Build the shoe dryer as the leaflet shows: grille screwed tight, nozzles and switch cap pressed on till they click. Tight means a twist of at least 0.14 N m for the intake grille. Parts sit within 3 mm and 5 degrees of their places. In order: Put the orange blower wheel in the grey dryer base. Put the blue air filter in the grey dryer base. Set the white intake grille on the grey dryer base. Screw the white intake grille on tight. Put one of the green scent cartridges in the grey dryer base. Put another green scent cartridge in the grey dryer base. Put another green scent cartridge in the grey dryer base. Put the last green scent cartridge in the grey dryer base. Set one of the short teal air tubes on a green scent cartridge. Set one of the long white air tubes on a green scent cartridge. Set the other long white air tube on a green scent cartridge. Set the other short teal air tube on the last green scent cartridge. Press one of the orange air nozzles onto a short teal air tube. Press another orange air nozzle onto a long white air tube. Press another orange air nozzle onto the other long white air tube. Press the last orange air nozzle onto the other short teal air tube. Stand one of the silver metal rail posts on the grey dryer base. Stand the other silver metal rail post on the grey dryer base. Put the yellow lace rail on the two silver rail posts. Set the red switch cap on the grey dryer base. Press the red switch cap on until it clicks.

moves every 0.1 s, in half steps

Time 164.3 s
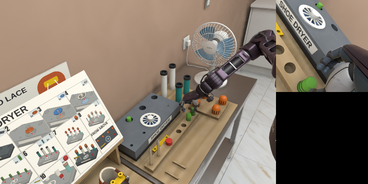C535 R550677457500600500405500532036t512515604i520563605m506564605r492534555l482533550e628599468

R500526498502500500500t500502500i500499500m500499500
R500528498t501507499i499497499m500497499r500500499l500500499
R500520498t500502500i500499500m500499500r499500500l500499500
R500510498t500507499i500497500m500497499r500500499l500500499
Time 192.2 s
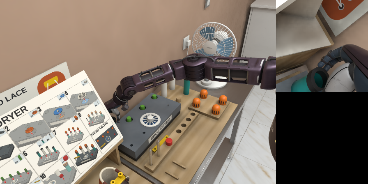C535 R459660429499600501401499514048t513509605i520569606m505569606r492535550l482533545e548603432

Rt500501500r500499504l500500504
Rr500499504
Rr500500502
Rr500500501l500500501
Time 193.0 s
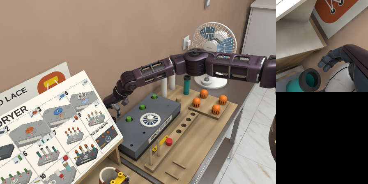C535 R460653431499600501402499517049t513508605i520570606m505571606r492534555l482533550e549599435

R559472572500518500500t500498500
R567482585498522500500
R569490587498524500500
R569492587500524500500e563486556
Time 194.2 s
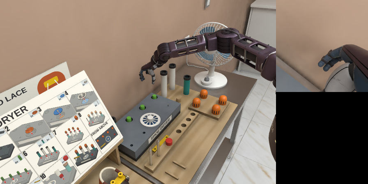C535 R504647489500600500423500564051t513507605i520571606m505571606r492534555l482533550e587592465

R570492589502524500500
R570492589502524500500
R569492587500524498500
R567492585500524500500
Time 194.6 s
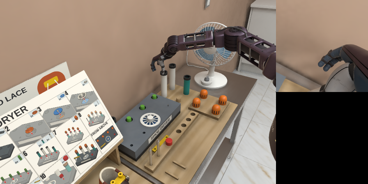C535 R519646509500600500436500577051t513507605i520571606m505571606r492534555l482533550e596592468

R555500569500518500500
R539514545502512500500
R519518521502508500500
hold
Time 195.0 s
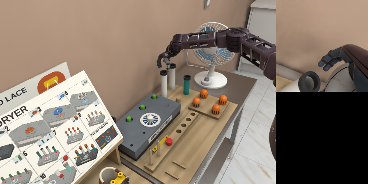C535 R526649518500600500443500582051t513507605i520571606m505571606r492534555l482533550e599594468

hold
hold
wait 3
R499498496
hold
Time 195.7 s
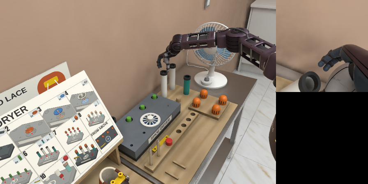C535 R526649518500600500443500582051t513507605i520571606m505571606r492534555l482533550e599594468

hold
hold
R501512496
R501526496t500504500i500497500m500496500
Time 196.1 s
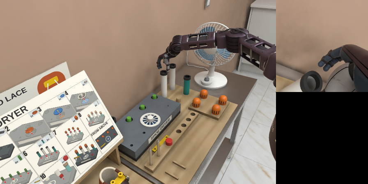C535 R525651518500600500443500582051t513507605i520571606m505571606r492534555l482533550e599594468

R501530496500498500500t500505500i500498500m500497499
R502524498t500503500i500497500m500497500
R502514498500500500500t500507500i500497500m500497500
Rt500499500i500499500m500500501
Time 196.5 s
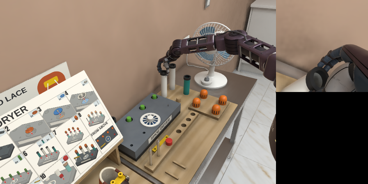C535 R526655518500600500443500582041t513513605i520567606m505567605r492534555l482533550e598596468

Rt500499500m501500500
Rt500504500i500495500m500495500
Rt500505500
Ri500495500m500494500
Rt500501500i500499500m500499500
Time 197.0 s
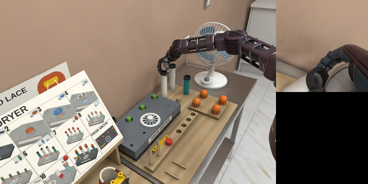C535 R526655518500600500443500582038t513514605i520564606m505564606r492534555l482533550e598596468

Rt501509498i499496499m500496498l500500499
Rt501516497i499493499m500493498r500500497l500500498
Rt501520496i499491498m500491497l501500498
Rt501518496l501501498
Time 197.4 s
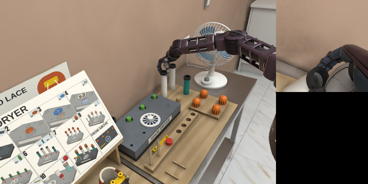C535 R526655518500600500443500582035t513516604i520563605m505563605r492534553l482533548e598596468

Rt501519496i499490498m500490497r500500498l501501498
Rr500500498
Rr500500498l500500498
R502494498
R502478498r500500498l500500498
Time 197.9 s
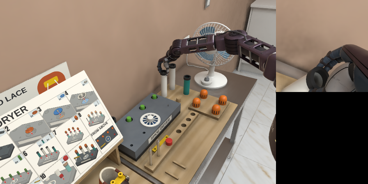C535 R526655518500600500443500582035t512515604i520563605m506563605r492534550l482534545e598596468

R499456496
R494438487500498500500
R486430474500494502500t502519496r500501498l500501499e508468499
R472432449502490502500
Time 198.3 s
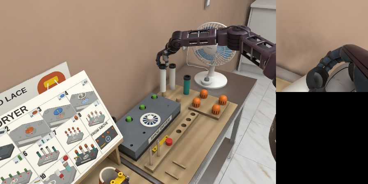C535 R523642514499600500440499580035t513515604i520563605m506563605r492534548l482535544e600592468

R457438427503484504500
R450448418503482504500
R447458415503482504500r499501499l500500499
R447474411503480504500
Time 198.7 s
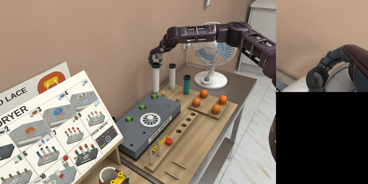C535 R514632499497600502432496573035t513515605i520563605m506563605r492535547l482535543e598587468

R444488407503478504500
R442492405505478505500e464488491
R442494405505478505500
R444494405503478506500
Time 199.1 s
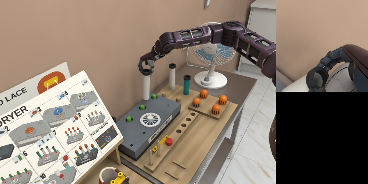C535 R501630479493600505421491560035t513515605i520563605m506563605r491536547l482535543e591585466

R444494407503480504500
R444492405503478504500
R444494405503478506500e448492477
R447496411503480506500e450492475
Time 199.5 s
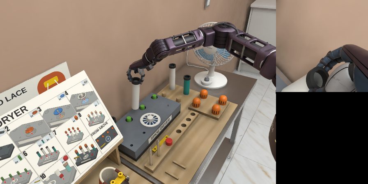C535 R488630460489599506413488547035t513515605i520563605m505563605r491536547l482535543e580584461

R452502418503482504500e452500475
R470518448502488502500e471506484
R489528477
R499520494
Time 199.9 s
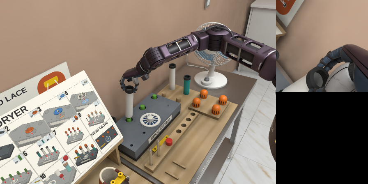C535 R481634448487599506409486539035t513515605i520563605m506563605r491536547l482535543e573585457

R502506498
R502498498500500502500
hold
hold
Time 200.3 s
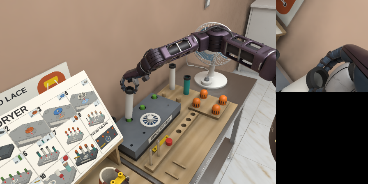C535 R481634448486599506409485539035t513515605i520563605m506563605r491536547l482535543e573586458

R502500498
R504504497
R502512498
R500520498
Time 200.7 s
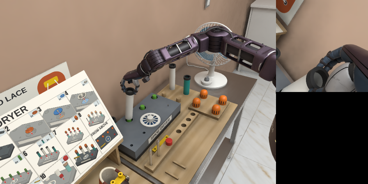C535 R481636448486599506409485539035t513515605i520563605m506563605r491536547l482535543e573587458

R499520496
R502516498
R503508495
R505504495
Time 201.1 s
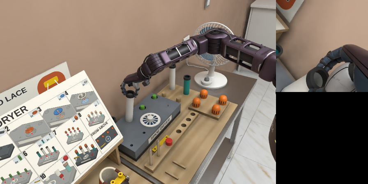C535 R481639448486599506409485539035t513515605i520563605m506563605r491536547l482535543e573589458

R505504495
R504506497
R502504498
hold
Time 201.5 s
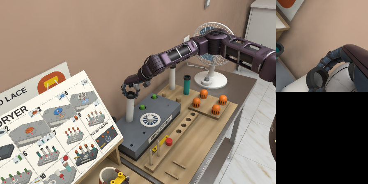C535 R482641448486599506409485539035t513515605i520563605m506563605r491536547l482535543e573589458

hold
R488500502497500492500
R477504507494500485500
R469510511493500481500
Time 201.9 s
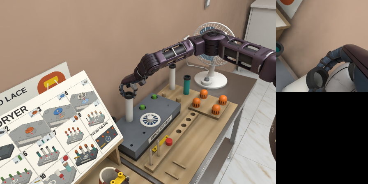C535 R479642449494600503408493539035t513515605i520563605m506563605r491536547l482535543e569589456

R473516510493500483500
R484524504495500491500
R496528501m500491498r500501500
R502516498
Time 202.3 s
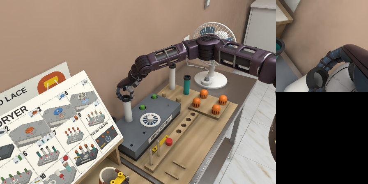C535 R476647451500600500408500539035t513515605i520563605m506563605r491536547l482535543e564592451

R504506497
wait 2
Rt501514497i499493499m500493498
Rt500505500i500498500m500498500
Rt500499500i500501500m500501500
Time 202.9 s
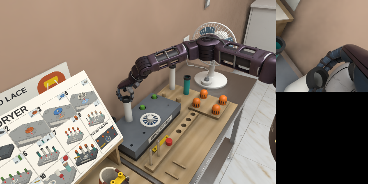C535 R476648450500600500408500539036t513515605i520563605m506563605r491536547l482535543e564592451

Rt500497500i500503500m500503500
Rt500495500i500505500m500505500
Rt500495500i500505500m500505500r500499504l500499503
Rt500497500i500503500m500503500r500499503
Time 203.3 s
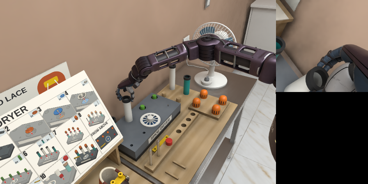C535 R476648450500600500408500539045t513510605i520568605m506568606r491536547l482535543e564592451

Rr500498506l501498505
Rr500500503l500499502
Rr500501503
Rr500500502l500500501
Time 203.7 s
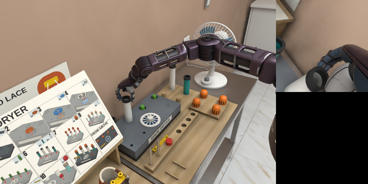C535 R476648450500600500408500539047t513509605i520569605m506569606r491535552l482533547e564592451

Rl501500502
R502494498
R502476498r500500501
R505460503t500498500i499503500m500502500r500500501l500500501
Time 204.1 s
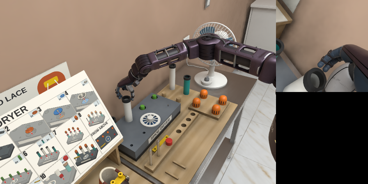C535 R476645451500600500408500539048t513509605i520569605m506569606r491535555l482533549e564591452

R524462529500506500500l500500501e523476517
R547470556500514500500r500499501
R562486576500518500500
R566500581500520500500
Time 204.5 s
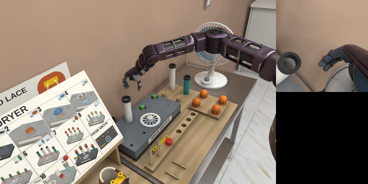C535 R486640464500600500413500548051t513507605i519572605m506571606r492534556l482533550e572588457

R567506583500520498500
R567506585500522498500e559502528
R567504583502522500500e556502524
R567504583502520500500e554502520
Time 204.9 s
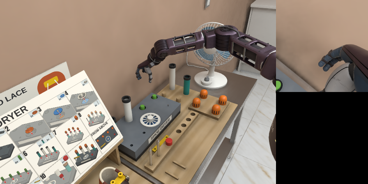C535 R500642483500600500421500562052t513507605i519572605m506571606r492534556l482533550e585589464

R567504585500520500500e549504517
R567504585500520500500
R567504583502520500500
R567504583502520500500
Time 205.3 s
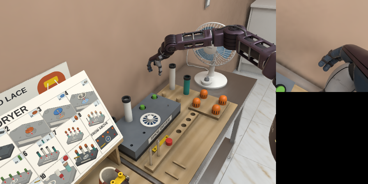C535 R514643502500600500432500573052t513507605i519572605m506571606r492534556l482533550e595590467

R567504585500522500500
R567504583500522500500
R567506583502520500500
R567506583502520500500e510502501
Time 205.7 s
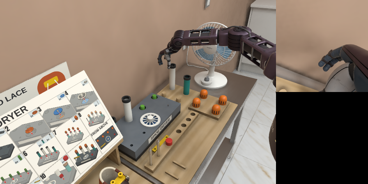C535 R529645521500600500444500583052t513507605i519572605m506571606r492534556l482533550e601592468

R564504582502520500500
R560504576502520500500
R544514554500514500500
R524522529500508500500
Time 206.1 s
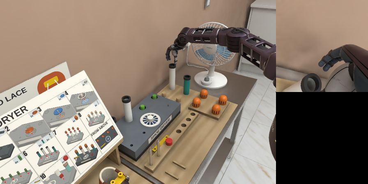C535 R540647536500600499454501589052t513507605i519572605m506571606r492534556l482533550e599594468

R510516511
hold
hold
hold
R499512496502500500500
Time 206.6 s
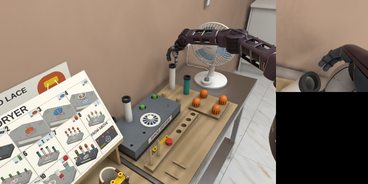C535 R540649537500600500455500589052t513507605i519572605m506571606r492534556l482533550e598595468

R499526496t500504500i500496500m500497500
R499530496t500505500i500498500r500500499
R501526496t500503500i500496500r500500499
R501514496t500506499m500496499
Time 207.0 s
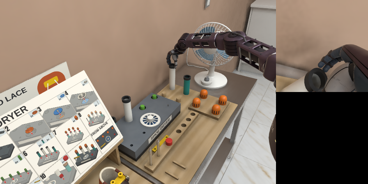C535 R540655537500600500455500589045t513511605i519569605m506568606r492534555l482533550e597598468

Rt500499500i501500500m500499500r500500501
Rt500499500i501500500r500500501
Rt500504500i500495500m500495500
Rt500505500i500495500
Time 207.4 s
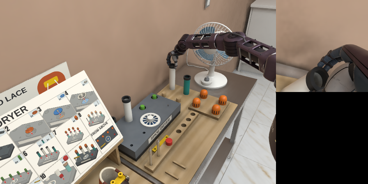C535 R540655536500600500455500589042t513512605i520567605m506566605r492534556l482533550e597598468

Ri500495500m500495500
Rt500499500i500495500m499500500
Rt500506499i500497499m500497499r500500499
Rt501514498i499495499m500494498r500500497l500500498
